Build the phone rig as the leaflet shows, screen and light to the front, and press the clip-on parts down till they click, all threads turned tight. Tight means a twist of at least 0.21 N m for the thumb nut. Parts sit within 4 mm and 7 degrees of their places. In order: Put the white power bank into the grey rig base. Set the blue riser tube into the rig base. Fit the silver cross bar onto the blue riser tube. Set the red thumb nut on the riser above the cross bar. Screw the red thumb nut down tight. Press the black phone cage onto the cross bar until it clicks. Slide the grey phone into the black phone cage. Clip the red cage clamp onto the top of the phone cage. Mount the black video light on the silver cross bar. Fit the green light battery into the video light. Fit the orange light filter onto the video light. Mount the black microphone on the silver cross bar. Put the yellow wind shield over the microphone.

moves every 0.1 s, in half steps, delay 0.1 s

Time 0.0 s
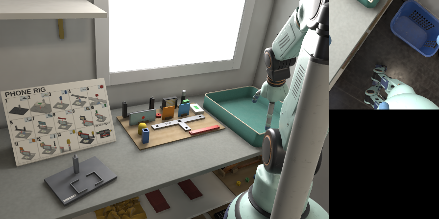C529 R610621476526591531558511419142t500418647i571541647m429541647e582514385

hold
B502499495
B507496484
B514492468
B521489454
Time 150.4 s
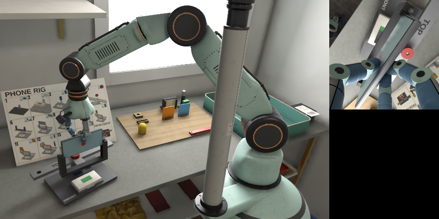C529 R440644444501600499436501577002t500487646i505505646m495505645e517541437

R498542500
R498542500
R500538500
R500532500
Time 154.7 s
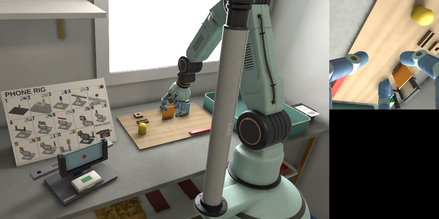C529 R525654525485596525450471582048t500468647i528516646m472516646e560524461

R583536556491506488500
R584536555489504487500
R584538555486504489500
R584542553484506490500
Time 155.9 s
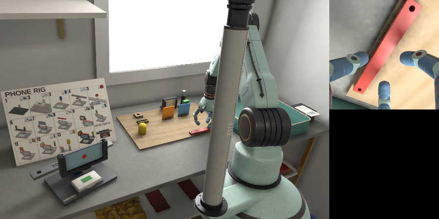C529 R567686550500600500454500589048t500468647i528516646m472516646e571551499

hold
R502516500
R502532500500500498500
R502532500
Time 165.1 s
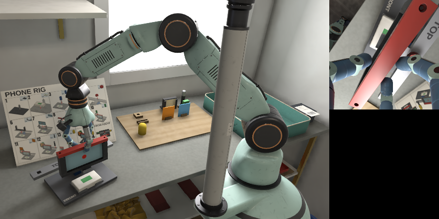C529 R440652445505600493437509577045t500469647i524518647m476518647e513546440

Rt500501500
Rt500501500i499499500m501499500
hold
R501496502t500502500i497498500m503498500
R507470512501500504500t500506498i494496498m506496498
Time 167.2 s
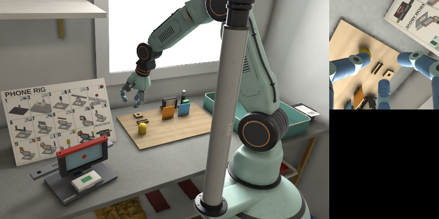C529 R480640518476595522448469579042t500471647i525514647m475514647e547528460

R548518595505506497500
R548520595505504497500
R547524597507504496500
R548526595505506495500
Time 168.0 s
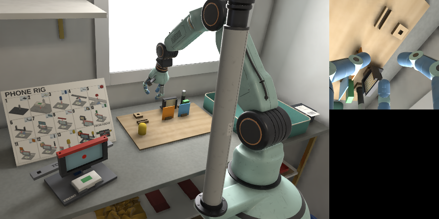C529 R502651560485595526451470582042t500471647i525514647m475514647e548543483

R546534595488504489500
R546534593488504489500
R548536593488506491500
R543536590488506491500
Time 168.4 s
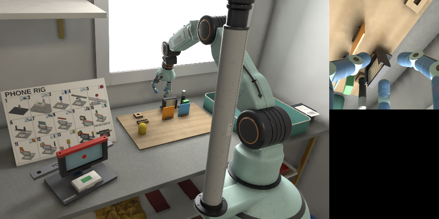C529 R513659580494598517451482586042t500471647i525514647m475514647e549562499

R538536583487504493500
R529536562491502496500
R518532539495502497500
R506518518
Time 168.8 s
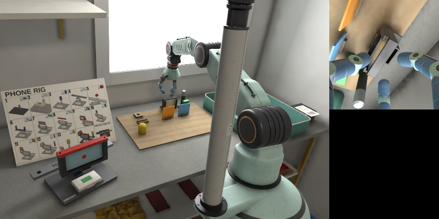C529 R520666594498600508453492588042t500471647i525514647m475514647e550583509

hold
hold
hold
R498522500
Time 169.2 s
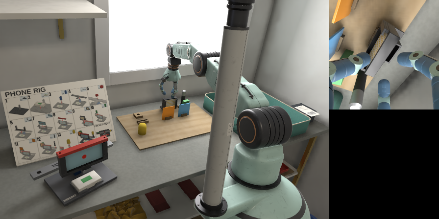C529 R521668597499600507453493588042t500471647i525514647m475514647e551591511

R498544500501498502500
R500546500
R500532502
R500518502
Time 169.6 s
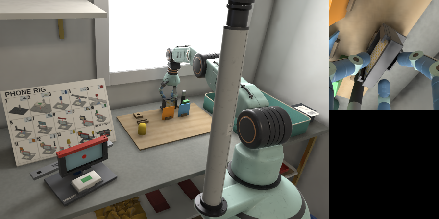C529 R521676596498600508453492588042t500471647i525514647m475514647e550594512

R500506500
hold
hold
Rt500506500i495497500m505497500
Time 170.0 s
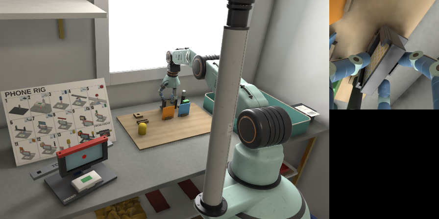C529 R521678596498600508453492588042t500471647i525514647m475514647e551594512

Rt500512500i490494500m510494500
Rt500512500i490494500m510494500
Rt500509500i492496500m508496500
Rt500505497i493496496m507496496
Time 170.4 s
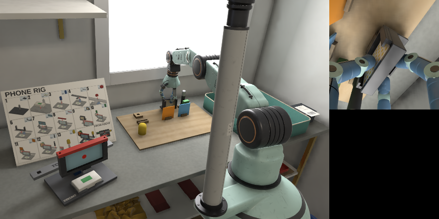C529 R521678597498600508453492588026t500479647i518511647m482511647e551594512

Rt500513492i483490489m517490489
Rt500521486i475484480m525484480
Ri479485484m521486484
Rt500524487i485485488m515485488
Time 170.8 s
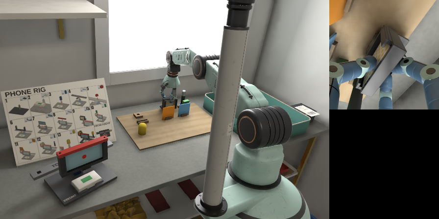C529 R521678596498600508453492588012t500480645i507509641m493509642e550594512

R500498502500500500500t500523488i489486491m511486491
Rt500523489i489485491m511485491
Ri489484491m511484491
hold
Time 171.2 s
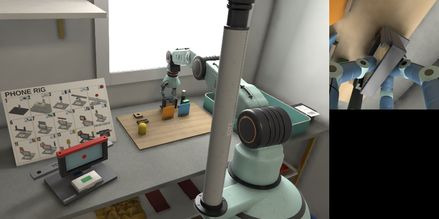C529 R521678596498600507453493588012t500480646i507508642m493508642e550595512

R500496502
R500476500t500524487i490484490m510484490
R500456500
R500452500
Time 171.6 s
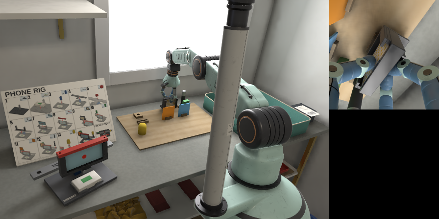C529 R521676597498600507453493588011t500479646i507507643m493507643e551593512

R500464500t500525486i491483490m509484490
R500480500
Ri492483491m508483491
hold
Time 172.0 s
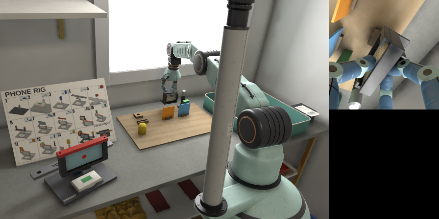C529 R521668597498600508453492588011t500479646i507507642m493507642e551589511

hold
R500498500t500526485i494483491m506483491 B500502500
B500509500
B500517500
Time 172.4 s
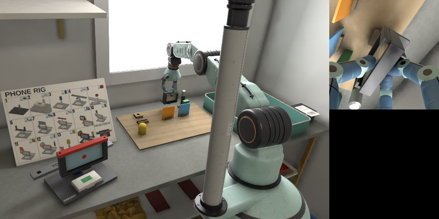C529 R521668596498600507453492588011t500479646i507507642m493507642e551589511

Ri495482492m505482492 B501522500
B501521500
Rt500527485i496482493m504482493 B500515499
hold
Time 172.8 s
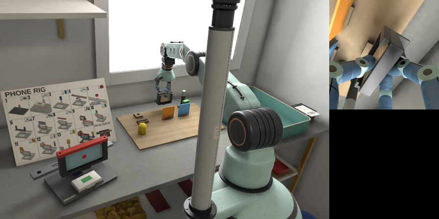C529 R512668592498600508453492588011t500479646i507507642m493507642e543589507

hold
Rt500527484i497482493m503482493
R500500500
hold
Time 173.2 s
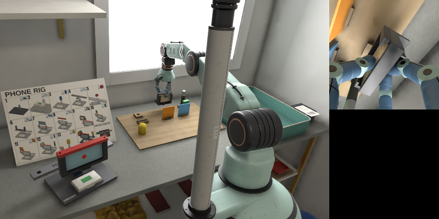C529 R513668592498600507453492588011t500479646i507507643m493507643e542589506

hold
hold
R499496498
R489478479
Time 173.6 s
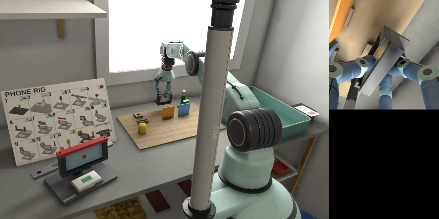C529 R513667592498600508453492588011t500479646i507507643m493507643e542588506

R480460454500498500500
R469454429500496500500
R463462413498494500500
R458468408498494500500
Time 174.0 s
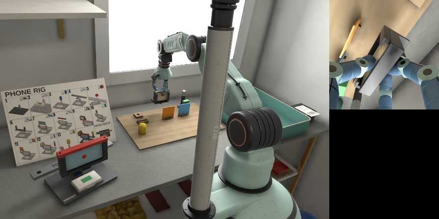C529 R506659578498600508451492587011t500479646i507507643m493507643e539567497

R456472406498496500500t500528483
R456474406499496498500
R456476406499496498500
R454478407498496500500
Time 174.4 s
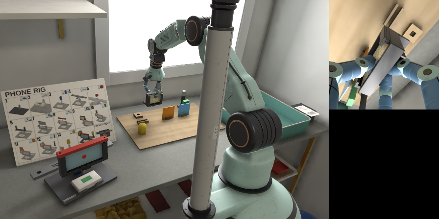C529 R496653557498600508448493585011t500479646i507507643m493507643e536551485

R452478407498496500500
R452480407498496500500
R452480409498496500500
R450482408498496500500
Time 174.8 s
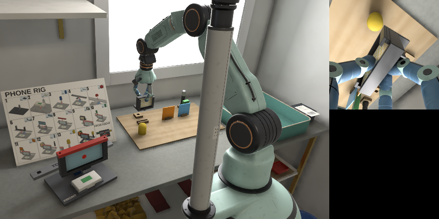C529 R485649537498600507445493583011t500479646i507507643m493507643e533541473

R448484408498496500500
R447488410498496500500
R445488411498496500500
R445490411498496500500
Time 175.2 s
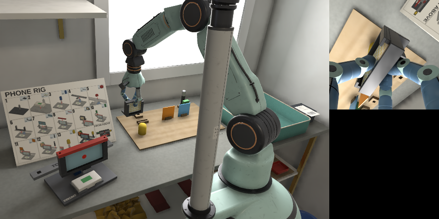C529 R473646517499600507442494582011t500479646i507507643m493507643e529536463

R443492411498496500500
R440494412498496500500
R440496414498496500500
R438498414498496501500
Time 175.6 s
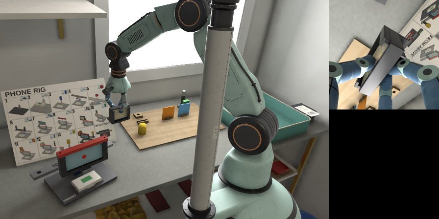C529 R459644497499600506440494580011t500479646i507507643m493507643e524535455

R438500416500496502500
R435502417500496500500
R435504417498496500500
R433506417498496500500
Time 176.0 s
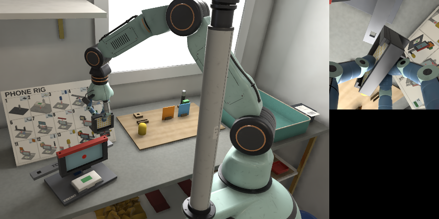C529 R445645479499600506438495578011t500479646i507507643m493507643e516538448

R433506419500496502500
R432508421500496502500
R430510420498496501500
R430512422498496500500
